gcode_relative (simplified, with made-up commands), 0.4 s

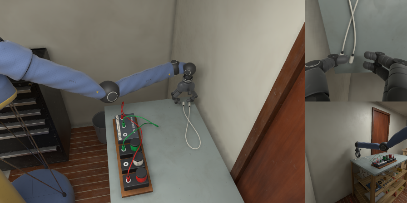R 801 -812 62, 2 3 -100, -55 83 1, 38, tips 0 -31 159, 15 29 160, -15 30 160. Base. Camera -282 -1120 1056, 66 33 -67, 47 -88 3

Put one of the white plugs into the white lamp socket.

G91 G1 X10.0 Y-3.4 Z-3.2 A-0.1 B-0.2 C-5.6 S38.0
